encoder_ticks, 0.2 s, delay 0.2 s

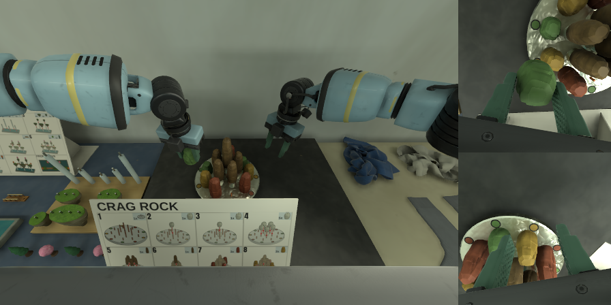R joints 113 28 -111 77 -70 74 93, 546 -164 152, -7 12 -99, -76 -65 -2, 50. L joints 125 30 -115 104 98 -69 55, 478 125 192, 14 -2 -99, -26 -97 -1, 42. Torso joints 492. Base. Head 0 46. Camera 128 0 567, 70 0 -72, 0 -100 0
3337,2364,784,2919,1256,2895,3104,50,3467,2386,744,3233,3159,1266,2679,42,492,0,0,2048,2048,2571

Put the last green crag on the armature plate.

3389,2480,778,2997,1257,2937,3068,50,3498,2208,768,3226,3195,1254,3074,32,491,0,0,2048,2048,2570
